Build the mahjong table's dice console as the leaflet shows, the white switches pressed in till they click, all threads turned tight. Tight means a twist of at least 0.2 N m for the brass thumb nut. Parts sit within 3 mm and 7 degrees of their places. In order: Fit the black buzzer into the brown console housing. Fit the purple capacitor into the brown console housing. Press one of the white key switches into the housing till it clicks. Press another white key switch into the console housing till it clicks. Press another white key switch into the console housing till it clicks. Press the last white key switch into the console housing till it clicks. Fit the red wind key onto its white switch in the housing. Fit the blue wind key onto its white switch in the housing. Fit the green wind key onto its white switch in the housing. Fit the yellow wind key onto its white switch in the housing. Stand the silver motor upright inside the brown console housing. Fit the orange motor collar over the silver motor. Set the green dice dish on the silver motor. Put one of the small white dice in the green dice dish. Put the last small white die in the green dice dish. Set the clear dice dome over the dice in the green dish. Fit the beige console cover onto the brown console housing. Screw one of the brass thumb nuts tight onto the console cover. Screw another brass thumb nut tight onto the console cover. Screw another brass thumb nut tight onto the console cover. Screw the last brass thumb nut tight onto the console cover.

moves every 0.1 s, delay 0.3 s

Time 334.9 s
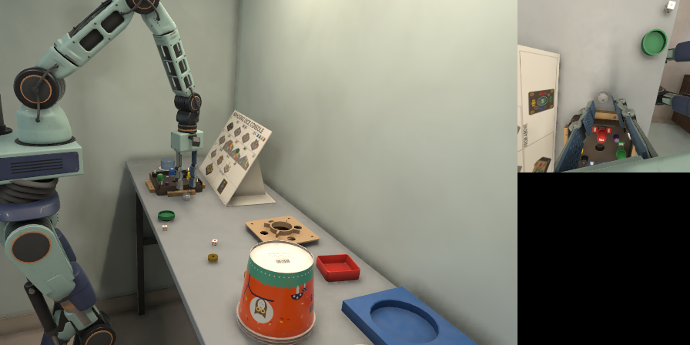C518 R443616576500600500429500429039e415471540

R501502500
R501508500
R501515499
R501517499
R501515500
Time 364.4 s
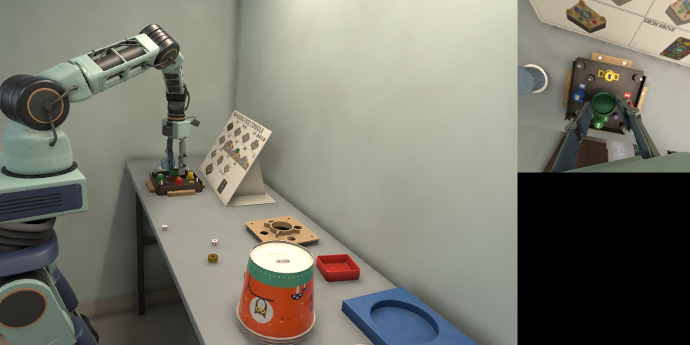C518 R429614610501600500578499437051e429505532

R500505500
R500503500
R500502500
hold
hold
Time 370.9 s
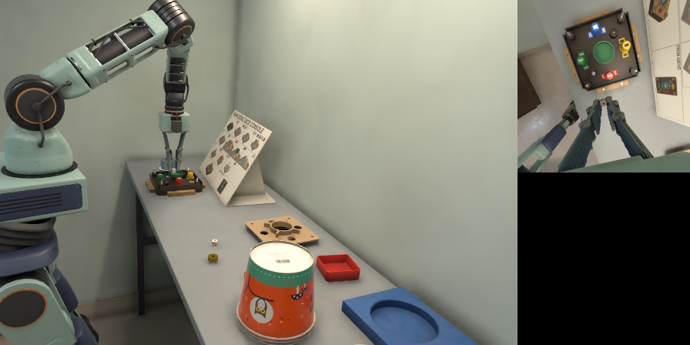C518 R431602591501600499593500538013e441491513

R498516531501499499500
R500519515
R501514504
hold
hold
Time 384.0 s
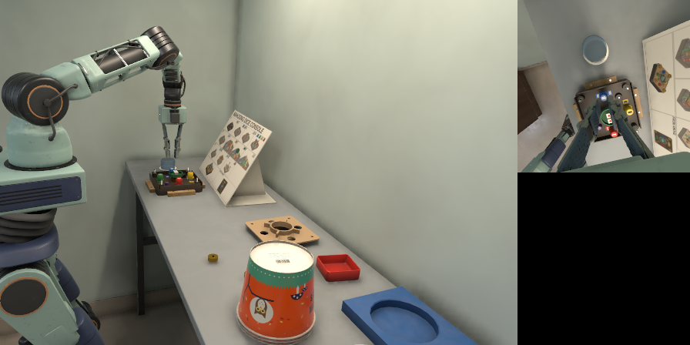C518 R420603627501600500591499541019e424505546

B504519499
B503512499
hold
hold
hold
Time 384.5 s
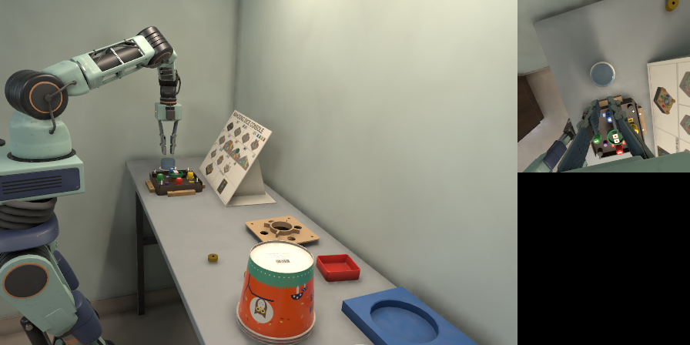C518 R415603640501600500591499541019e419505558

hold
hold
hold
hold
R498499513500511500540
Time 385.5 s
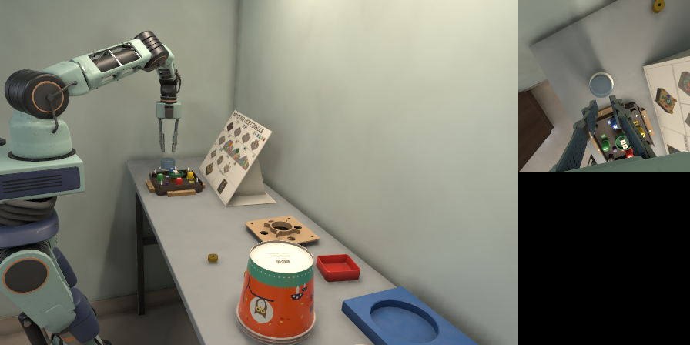C518 R413604649500600500598500517042e413511564

R500511501
hold
hold
hold
R500507500
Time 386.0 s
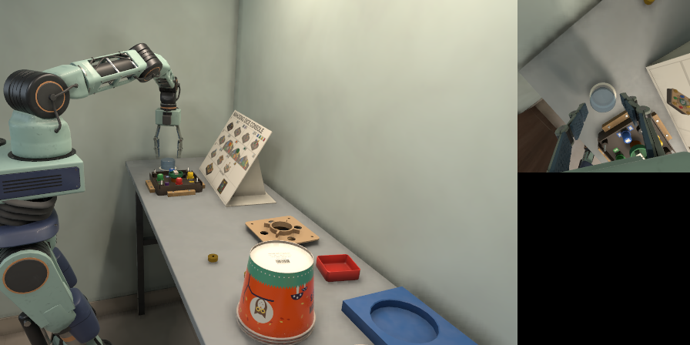C518 R413611652501600500600499507074e409518568

R499514500
R499517500
R499513501
R500507501
R500502500
hold
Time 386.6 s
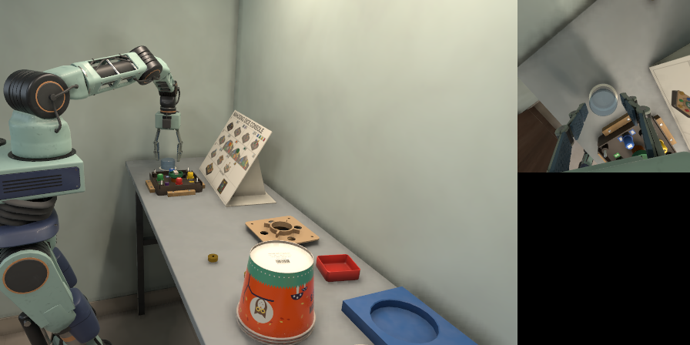C518 R412617652501600500600499507074e409521569

R500500500500500500482
hold
hold
hold
R500497500
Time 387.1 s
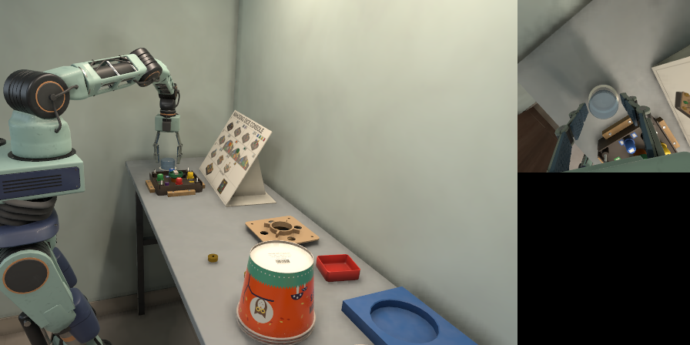C518 R412618652501600500600499507070e408521569

R501486498
R503474493500500500495
R507467482e518469481
R510468471500500501500
R513471464
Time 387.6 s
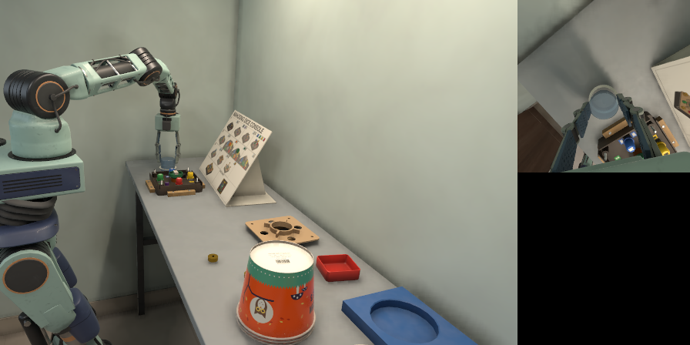C518 R413612651502600500600498507059e410516567

R514475460
R515479458
R516483457
R516488456e515475464
R516493457e514479465
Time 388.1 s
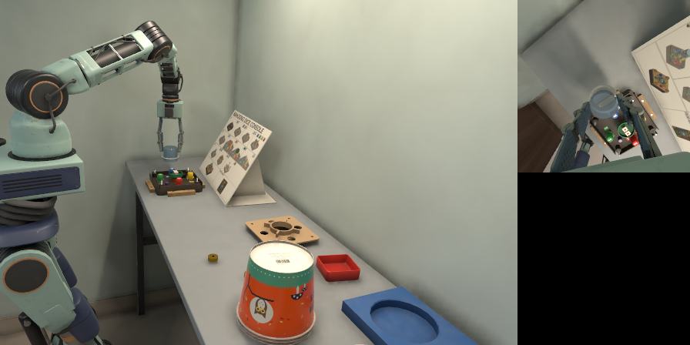C518 R420597632501600501600499507059e422496550

R514502462e511486472
R510511470e509493481
R506517483
R502518495
R500512500
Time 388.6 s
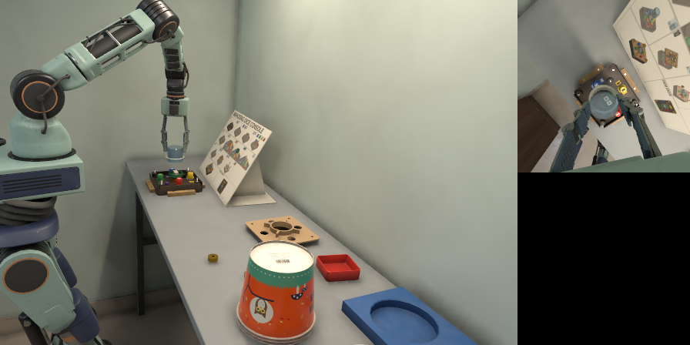C518 R428595612501600500600499507059e429485534

hold
hold
R500500500
hold
hold
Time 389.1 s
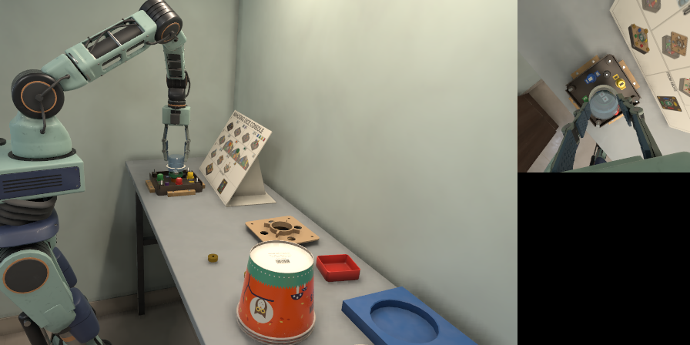C518 R428601610501600500600499507059e430487535

hold
R500502500
R500504500
R500505500
R500504500
hold
R500501500
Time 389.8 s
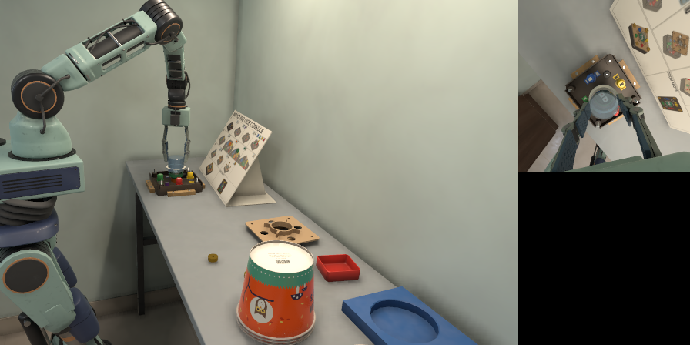C518 R428603610501600500600499507059e430488535

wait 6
R501501500
R501502500
R500502500
R500502500
R500502500
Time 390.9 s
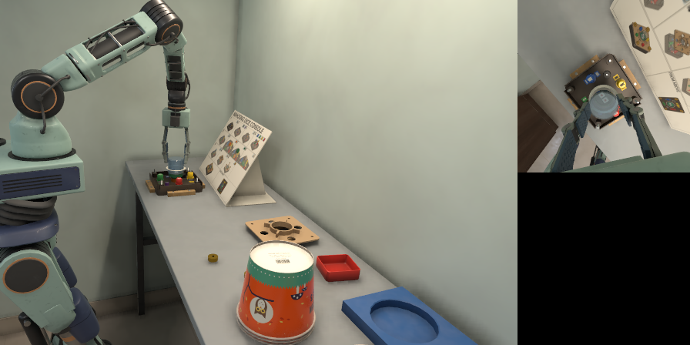C518 R429604610501600500600499507059e430488535

R500503500
R500504500
R499505500
R499505500
R500505500
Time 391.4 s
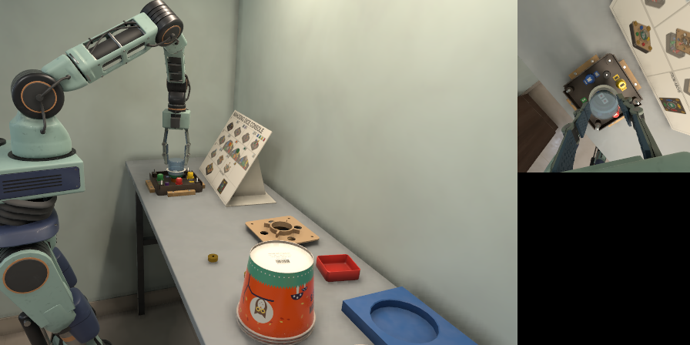C518 R429605610501600500600499507059e430489536

R500506500
R500506500
R500506500
R500505500
R500505500
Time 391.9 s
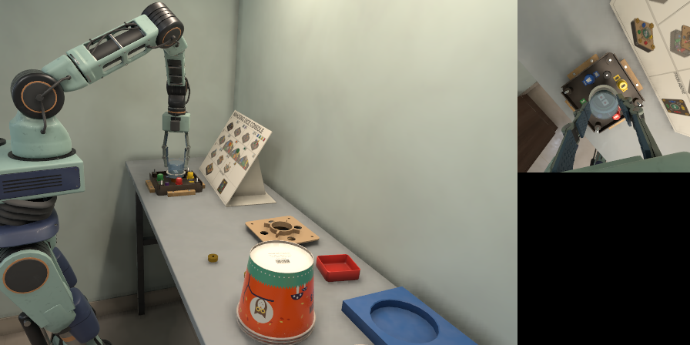C518 R429608610501600500600499507059e431491537

R500505500
R500506500
R500506500
R500505500
R500504500
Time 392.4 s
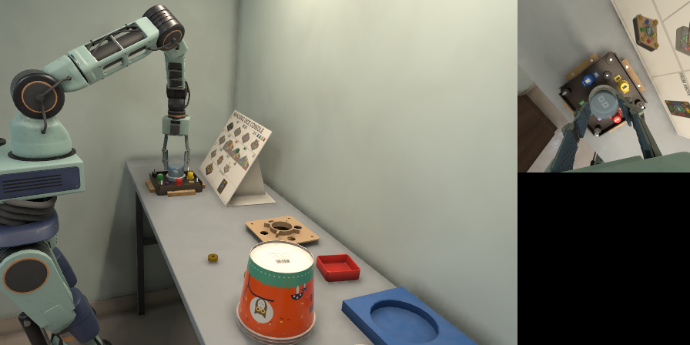C518 R429612610501600500600499507059e431492538

hold
hold
R500500500
hold
hold
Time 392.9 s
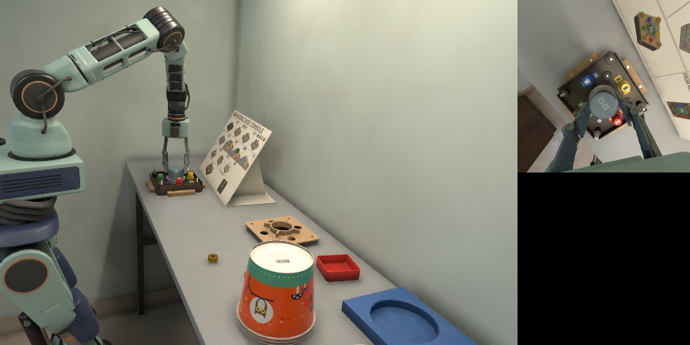C518 R429613610501600500600499507059e431493539

hold
R500500500500500500510
R500500500500500500509
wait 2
R500495500
R500482499
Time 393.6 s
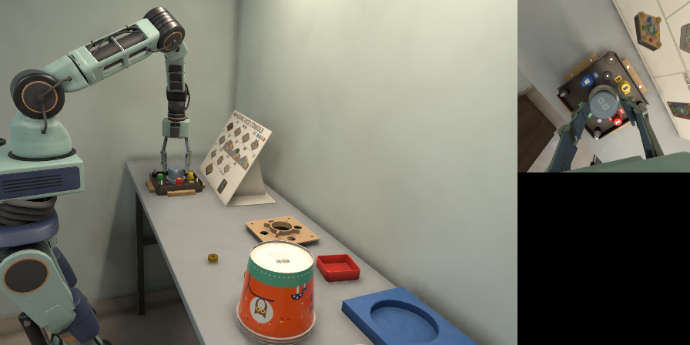C518 R429613610501600500600499507068e431493539

R506473494500501500500
R518475482500503500500
R529484471500504500540
R535491466500505500540
R536495465500505500540e512494469
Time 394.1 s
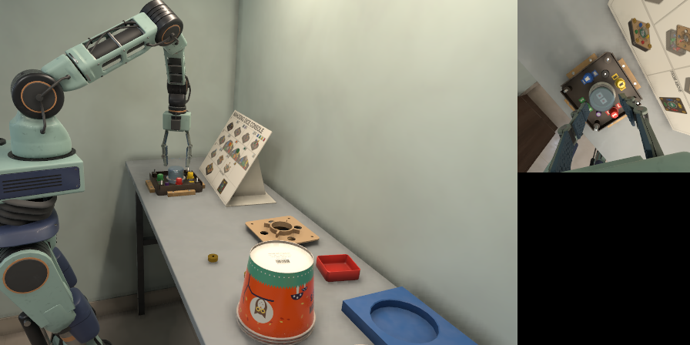C518 R434603605501600500600499504068e431487533

R537497464499505500540
R537499463499505501532
R537500464500504500500
R537501464500504500500
R537502464500504500500e509503474
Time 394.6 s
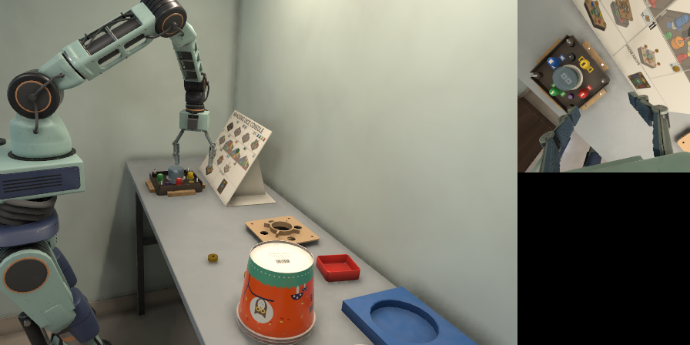C518 R452601588501600500600499496119e436483517

R538503464499504500500e509505474
R538503463499504499500e508505476
R537504464500504499500
R537504464500505500500
R538505464500505500500
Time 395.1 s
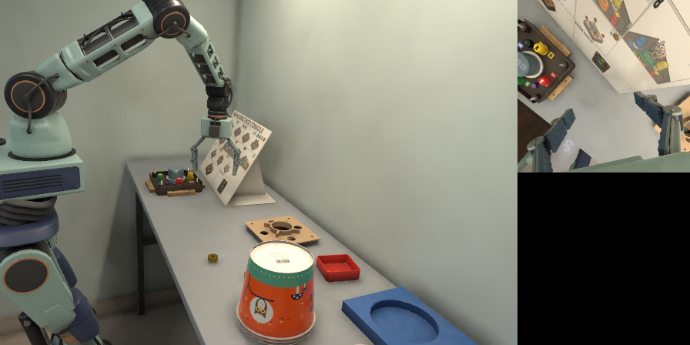C518 R472602568500600500599500489124e441484502

R537506464500504500500
R537506464500504499500
R536506464499504499500e508514482
R537507464499504499500
R537509465500504500500
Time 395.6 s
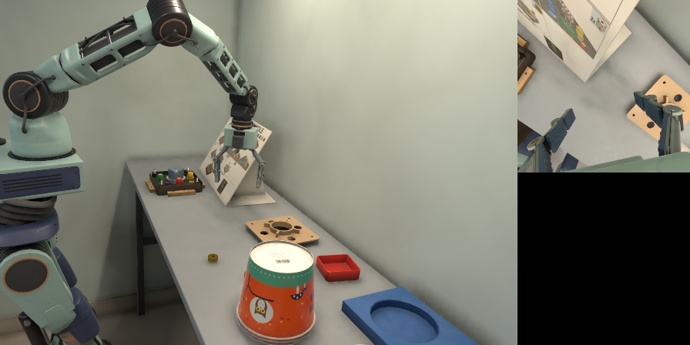C518 R493605549500600500598500481124e445489491

R537510464500505500500
R537511464500505499500
R535513465500504499500
R533517468499504499500
R527520474499503499500
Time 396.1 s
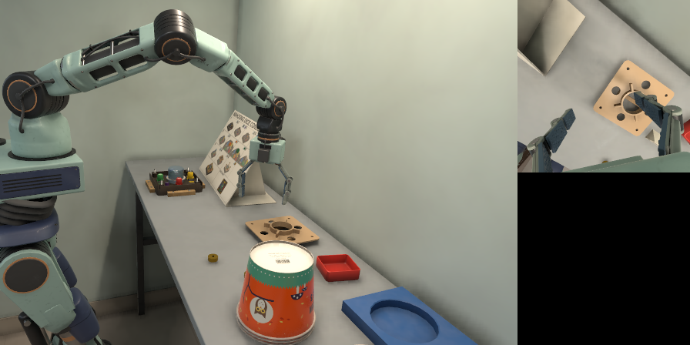C518 R515610528500600500596500472124e451499484

R515521486500502499500e506521497
R505517495e504514497
R501509500
hold
hold
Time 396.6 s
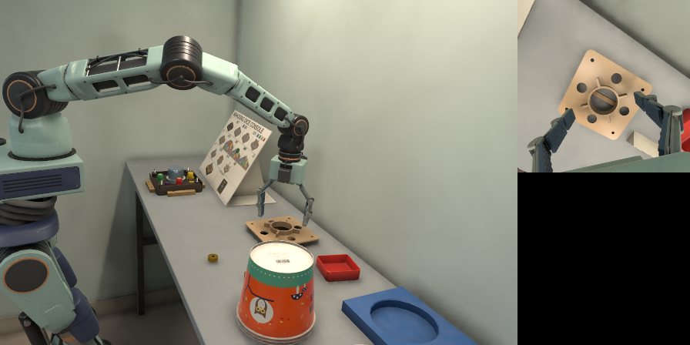C518 R524619518500600500595500468124e455512481

hold
hold
R499508501
R498515501500500500480
R498512501
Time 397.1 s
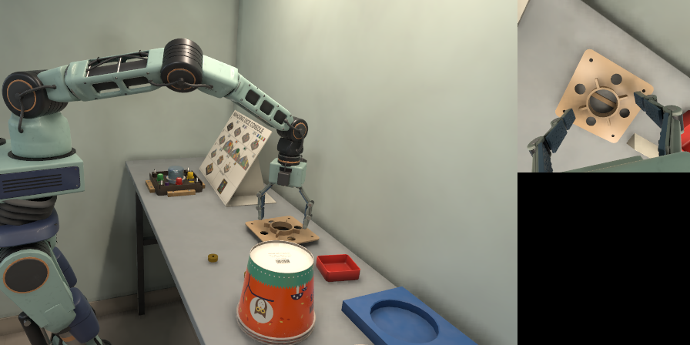C518 R524620519500600499595499468124e455512482

hold
hold
hold
hold
R500497500500500500492
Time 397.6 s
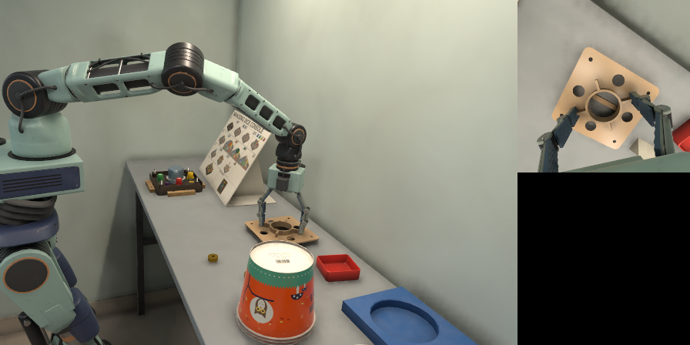C518 R524624519501600499595499468109e455514482

R496485502
R489472505
R476467510
R463470515
R455476518e483462497
R454480520e483467499
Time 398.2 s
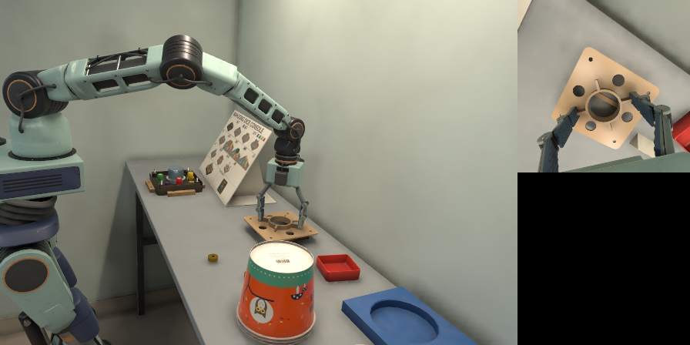C518 R520616520501600499595499468109e452504481

R453483522500501501500e483469503
R453485523
R453487524
R454488526
R456489529
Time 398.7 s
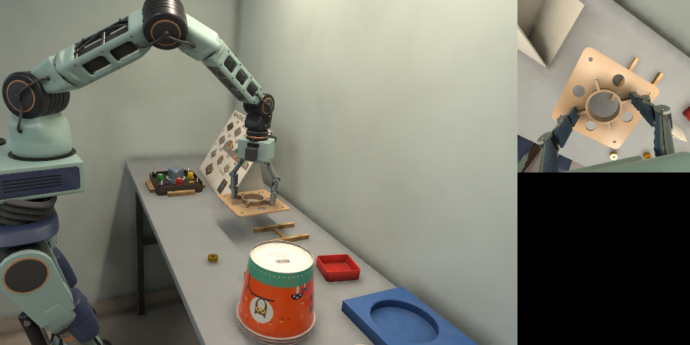C518 R496605530502600499594498467109e442484481

R457490531500501501500
R458491533e489487518
R460492534
R462493536
R464494539
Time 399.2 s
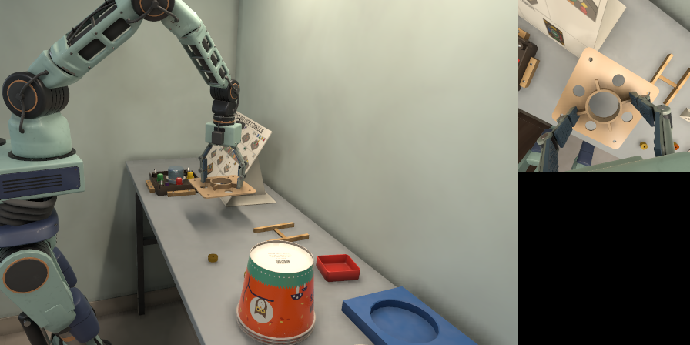C518 R472599545502600499594498466109e433473490

R466495541
R468496543e497502527
R471497545500501501500e499506528
R473499545e499508531
R474500547e499509533
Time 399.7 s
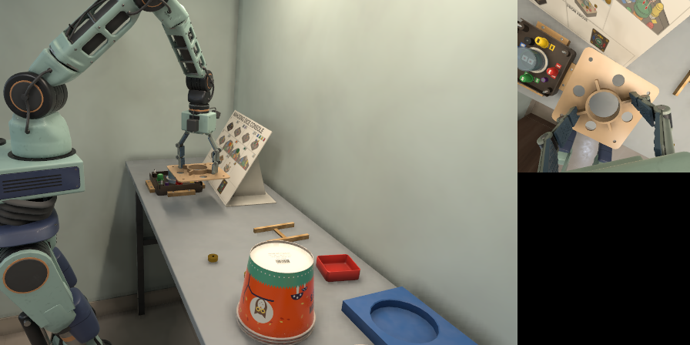C518 R450596568502600499594498466109e429470505

R475502547501500500500e498511534
R477504548e498514535
R479507547e498518536
R481514545e497521536
R483520538501501500500e497523534
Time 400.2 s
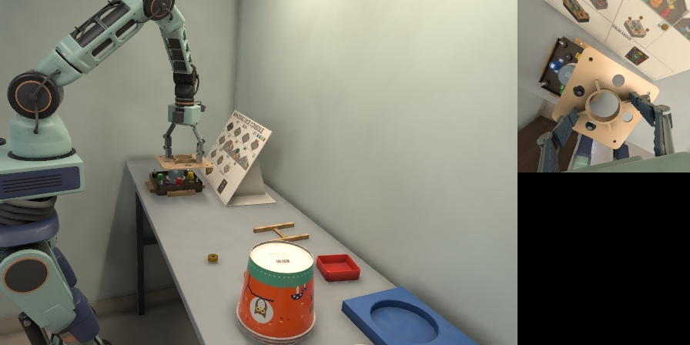C518 R436596594501600499594499465109e428476523

R490522523e500519523
R496521510e502513512
R500512501e502506504
R501504499e501502500
Re500500499
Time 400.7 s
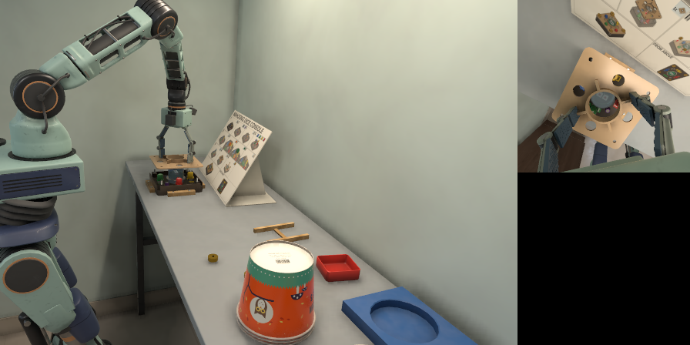C518 R428605610501600499593499464109e427487538

hold
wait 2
R500501500
R500504500
R500505500
R500505500
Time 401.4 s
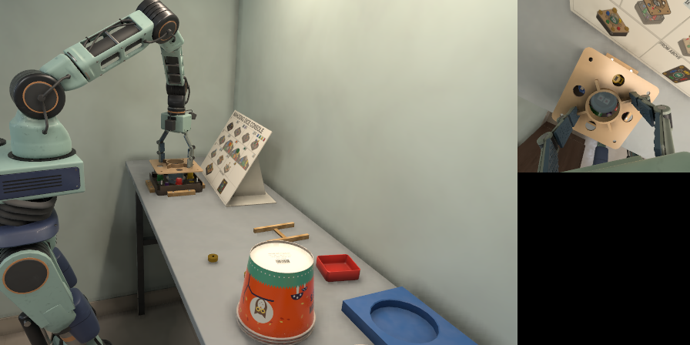C518 R428608610501600500593499464109e427487538

R500505500
R500505500
R500505500
R500505500
R500505500
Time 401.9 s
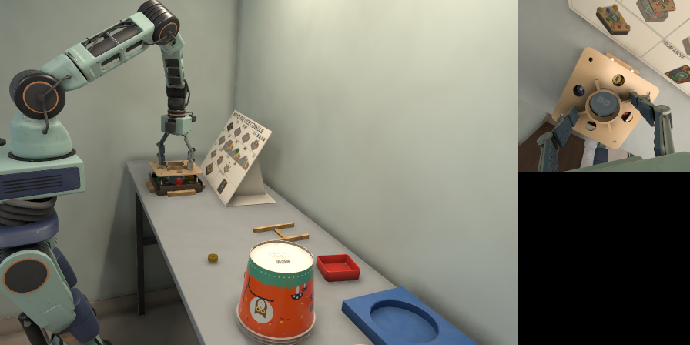C518 R428610610501600500593499464109e427489539

R500505500
R500504500
R500504500
R500505500
R500505500
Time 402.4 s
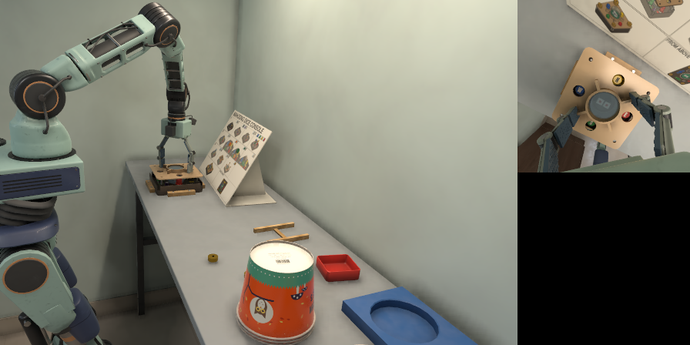C518 R428613610501600500593499464109e428490540

R500505500
R500505499
R500505500500500499500
R500505500
R500505500
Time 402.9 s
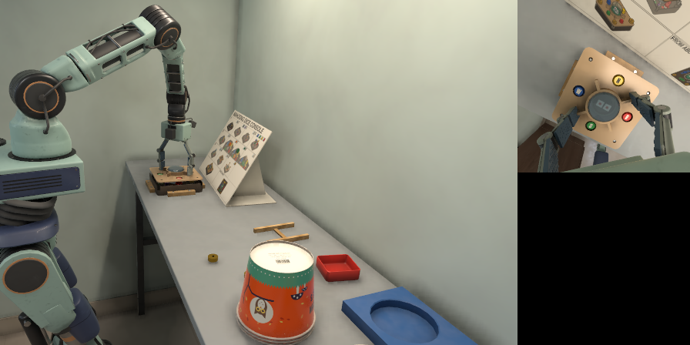C518 R428616610501600500593499464109e428492541

R500504500
hold
hold
hold
R499501500500500500510
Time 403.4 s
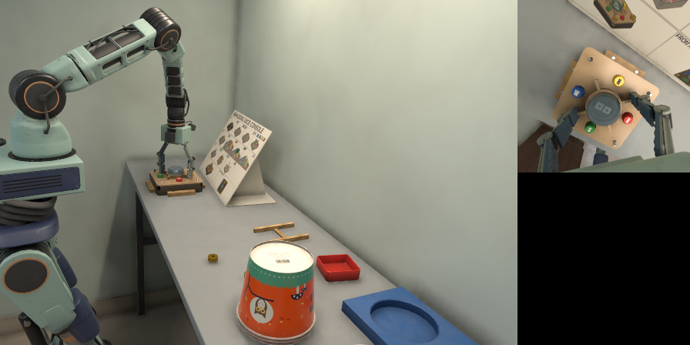C518 R428619610501600500593499464109e428493543

R499501500500500500508
hold
hold
R501490500
R501474500e500487490
R503464493
